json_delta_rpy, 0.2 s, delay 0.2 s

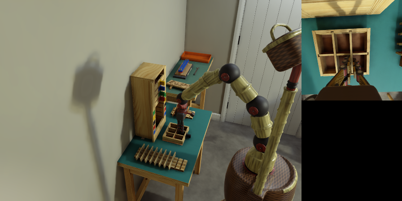R 600 -26 35, 0 0 -100, 28 -96 0, 5. Base. Camera -131 1192 1268, 53 -64 -56, -78 -62 -3

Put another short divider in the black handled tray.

{"arm": {"position": {"x": -0.3, "y": -0.1, "z": 0.1}, "grip": 0.14}}
